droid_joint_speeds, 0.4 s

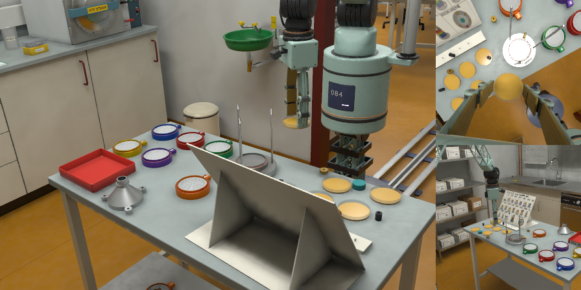R joints -13 35 111 0 34 50, 726 156 191, 1 0 -100, -61 -79 -1, 87. Torso joints 154. Base. Camera 1877 890 756, -66 -62 -44, -66 75 -6

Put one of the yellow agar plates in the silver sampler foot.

[0.17, -0.14, -0.30, 0.00, 0.44, -1.23, 0.54, 0.000, 0.000, 0.000, 0.000]
